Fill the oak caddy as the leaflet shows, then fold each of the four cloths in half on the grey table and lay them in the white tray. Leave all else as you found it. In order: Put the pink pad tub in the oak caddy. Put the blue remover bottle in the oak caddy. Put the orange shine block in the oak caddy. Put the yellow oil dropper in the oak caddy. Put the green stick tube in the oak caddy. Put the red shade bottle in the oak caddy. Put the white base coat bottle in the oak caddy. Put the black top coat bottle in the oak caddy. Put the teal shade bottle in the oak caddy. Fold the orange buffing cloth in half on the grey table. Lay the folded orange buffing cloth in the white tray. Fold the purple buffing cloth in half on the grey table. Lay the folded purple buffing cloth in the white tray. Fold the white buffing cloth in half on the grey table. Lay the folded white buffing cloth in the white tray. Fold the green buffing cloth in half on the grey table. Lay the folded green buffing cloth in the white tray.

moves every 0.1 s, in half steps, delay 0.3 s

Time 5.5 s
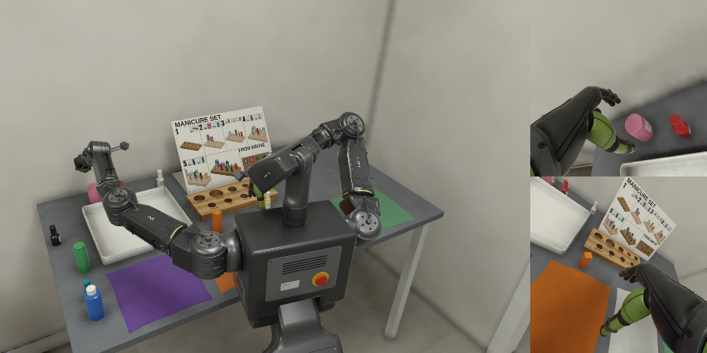C531 R500694532500600501468499595096t515488623i521606624m504606625r487607622l472604602e570637554 L347713592486598516566521428082t515502624i523406625m506405625r490460566l479461559e405679499

L499532503t500501500i500499500m500501500r500500501l500500501
L503530501l500500501
L502526499
L503520498
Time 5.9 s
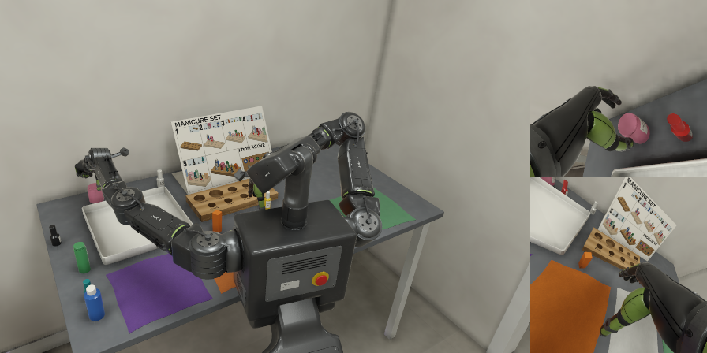C531 R500695532500600501468499595096t515488623i521606624m504606625r487607622l472604602e570637554 L346721594486598516566521428070t515494625i523410626m506409625r490460565l479461559e409682504

L503512498
hold
L503498498
hold
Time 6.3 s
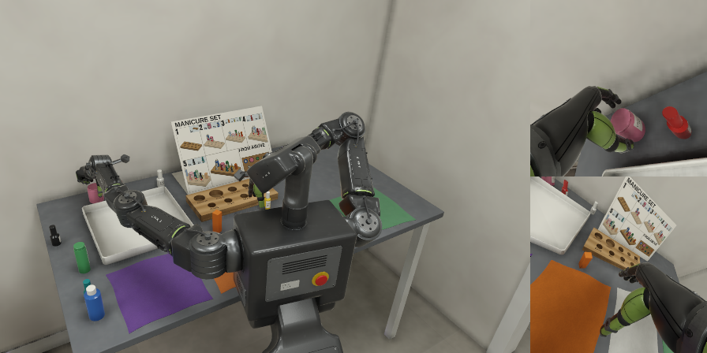C531 R500694532500600501468499595096t515488623i521606624m504606625r487607622l472604602e570637554 L345727595486598516566521428075t515498625i524408626m506408625r490460566l479461560e409686505

hold
L502500496t500496500i500504500m500505500
L501504497
Lt500496500m500505500
